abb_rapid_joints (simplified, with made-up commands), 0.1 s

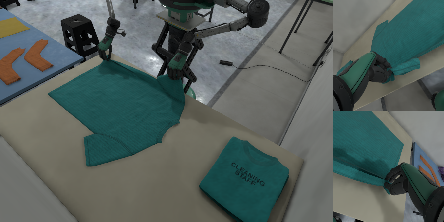R joints 70 57 -102 110 -152 51 -104, 464 -188 51, -2 -1 -100, 100 7 -2, 2, tips 17 42 122, 22 59 125, 3 59 124, -12 54 122, -28 56 109. L joints 72 87 -102 135 28 -53 75, 365 279 116, -2 -1 -100, -100 -6 2, 0, tips 16 -47 122, 21 -59 126, 3 -53 124, -12 -50 122, -27 -52 110. Torso joints 343. Base. Camera 1087 829 852, -51 -41 -75, -66 75 5
T_ROB_R: MoveAbsJ [70.2,56.6,-102.1,109.6,-151.7,51.4,-104.1], v10, fine, tool0;
T_ROB_R: g_MoveTo 1.8;
T_ROB_R: Set_thumb [16.6,42.2,122.4];
T_ROB_R: Set_index [21.6,59.2,125.4];
T_ROB_R: Set_middle [3.5,58.8,124.1];
T_ROB_R: Set_ring [-12.4,54.1,122.0];
T_ROB_R: Set_little [-27.6,56.3,109.0];
T_ROB_L: MoveAbsJ [72.4,87.0,-102.4,134.9,28.3,-53.1,75.1], v10, fine, tool0;
T_ROB_L: g_MoveTo 0.0;
T_ROB_L: Set_thumb [15.6,-46.9,121.8];
T_ROB_L: Set_index [20.9,-58.8,126.2];
T_ROB_L: Set_middle [3.4,-53.5,124.1];
T_ROB_L: Set_ring [-12.3,-50.3,121.8];
T_ROB_L: Set_little [-27.1,-52.3,109.5];
Set_torso [343.1];
Set_base [0.0,0.0,0.0];

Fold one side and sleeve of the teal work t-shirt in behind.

T_ROB_R: MoveAbsJ [71.3,56.2,-101.8,108.7,-148.7,51.2,-106.0], v50, fine, tool0;
T_ROB_R: g_MoveTo 0.0;
T_ROB_R: Set_thumb [19.3,66.6,110.1];
T_ROB_R: Set_index [20.2,41.9,118.6];
T_ROB_R: Set_middle [4.1,52.8,121.5];
T_ROB_R: Set_ring [-12.4,54.3,122.0];
T_ROB_R: Set_little [-27.5,56.2,109.0];
T_ROB_L: MoveAbsJ [74.6,86.0,-100.0,133.3,34.9,-54.4,70.9], v150, fine, tool0;
T_ROB_L: Set_thumb [18.8,-69.7,109.6];
T_ROB_L: Set_index [19.9,-38.8,117.7];
T_ROB_L: Set_middle [4.0,-47.2,121.2];
T_ROB_L: Set_ring [-12.3,-51.1,121.8];
T_ROB_L: Set_little [-27.0,-52.3,109.5];
